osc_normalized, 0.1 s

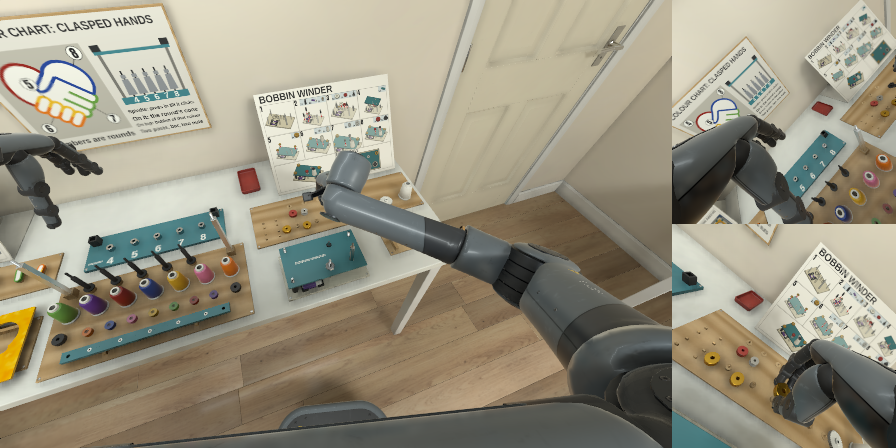R 627 -27 90, -1 0 -100, 97 24 -1, 16, tips 17 32 123, 25 64 124, 6 64 124, -13 42 57. L 481 400 323, 0 1 -100, -100 -1 0, 96, tips 17 13 122, 29 -106 123, 6 -107 125, -18 -107 121. Base. Head -5 52. Camera 126 -6 645, 61 -5 -79, -9 -100 0

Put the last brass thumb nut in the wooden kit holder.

[0.094, 0.061, -0.071, 0.000, 0.000, 0.000, 0.97, 0.000, 0.000, 0.000, 0.000, 0.000, 0.000, 0.000, 0.000, 0.000, 0.000, 0.000, 0.000, 0.000, 0.000, 0.000, 0.000, 0.000, 0.000, -1.00, 0.000, 0.000, 0.000, 0.000, 0.000, 0.000, 0.000, 0.000, 0.000, 0.000, 0.000, 0.000, 0.000, 0.000, 0.000, 0.000, 0.000]
